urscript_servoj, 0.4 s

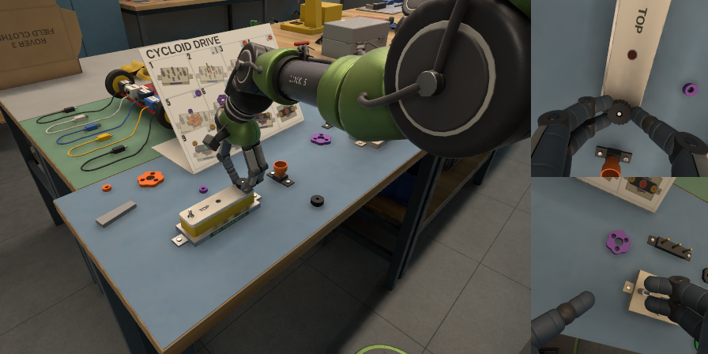R joints 31 -18 109 33 -95 37, 392 -317 131, 45 -13 -88, 21 -95 25, 49, tips 0 -34 131, 12 33 132, -12 33 132. L joints -29 7 74 -20 -49 -148, 503 18 62, -6 2 -100, 99 -8 -6, 18, tips 0 20 145, 12 -16 146, -12 -16 146. Torso joints 826. Base. Camera 151 449 449, 47 -68 -56, -83 -56 0
servoj([0.5342, -0.3209, 1.9051, 0.5747, -1.6573, 0.6472]) # right
rq_move(155) # right
set_thumb([0.000, -0.034, 0.131]) # right
set_index([0.012, 0.033, 0.132]) # right
set_middle([-0.012, 0.033, 0.132]) # right
servoj([-0.5034, 0.1217, 1.2947, -0.3412, -0.8538, -2.5774]) # left
rq_move(218) # left
set_thumb([0.000, 0.020, 0.145]) # left
set_index([0.012, -0.016, 0.146]) # left
set_middle([-0.012, -0.016, 0.146]) # left
set_torso([0.826])
set_base([0.000, 0.000, 0.0000])

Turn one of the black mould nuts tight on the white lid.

servoj([0.5328, -0.3203, 1.9045, 0.5745, -1.6568, 0.6486]) # right
set_thumb([0.000, -0.033, 0.130]) # right
servoj([-0.4709, 0.0976, 1.3215, -0.1609, -0.7747, -2.8801]) # left
rq_move(248) # left
set_thumb([0.000, 0.007, 0.141]) # left
set_index([0.012, -0.008, 0.143]) # left
set_middle([-0.012, -0.006, 0.143]) # left
set_base([0.000, 0.000, 0.0002])
